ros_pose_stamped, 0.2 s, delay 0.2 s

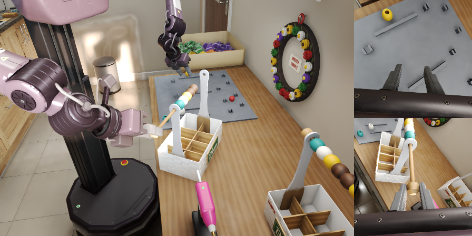R 549 -228 271, 24 74 -63, 88 10 46, 23. L 267 401 102, 14 46 -87, 98 3 18, 42. Base. Camera 874 -604 656, -46 68 -57, 85 53 -5
right_pose: {position: {x: 0.5491, y: -0.2280, z: 0.2709}, orientation: {x: -0.529, y: -0.731, z: -0.410, w: 0.135}}
right_gripper: {position: 0.0235}
left_pose: {position: {x: 0.2674, y: 0.4014, z: 0.1016}, orientation: {x: -0.659, y: -0.709, z: -0.226, w: 0.109}}
left_gripper: {position: 0.0421}
base: {forward: 0.0000, left: 0.0000, turn_left: 0.000}

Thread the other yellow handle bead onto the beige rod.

right_pose: {position: {x: 0.5486, y: -0.2280, z: 0.2713}, orientation: {x: -0.528, y: -0.730, z: -0.412, w: 0.137}}
right_gripper: {position: 0.0133}
left_pose: {position: {x: 0.2121, y: 0.4953, z: 0.0611}, orientation: {x: -0.604, y: -0.692, z: -0.270, w: 0.289}}
